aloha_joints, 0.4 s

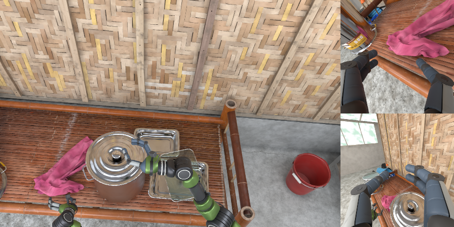R joints -59 109 36 41 -60 66, 450 495 694, 59 81 4, 81 -59 0, 35, tips 0 -27 146, 12 26 147, -12 26 146. L joints 74 54 77 48 -107 37, 413 895 127, 59 63 -50, 44 -77 -46, 84, tips 0 51 146, 12 -50 147, -12 -50 147. Torso joints 10. Camera -176 384 1783, 60 -3 -80, 4 -100 7
[1.290, 0.935, 1.346, 0.835, -1.868, 0.649, 0.67, 0.000, 0.051, 0.146, 0.012, -0.050, 0.147, -0.012, -0.050, 0.147, -1.032, 1.900, 0.625, 0.718, -1.042, 1.156, 0.28, 0.000, -0.027, 0.146, 0.012, 0.026, 0.147, -0.012, 0.026, 0.146, 0.010]

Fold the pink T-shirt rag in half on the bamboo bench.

[1.246, 0.986, 1.281, 0.838, -1.818, 0.894, 0.67, 0.000, 0.051, 0.146, 0.012, -0.050, 0.147, -0.012, -0.051, 0.146, -1.032, 1.901, 0.625, 0.718, -1.042, 1.156, 0.28, 0.000, -0.026, 0.146, 0.012, 0.027, 0.147, -0.012, 0.026, 0.147, 0.010]
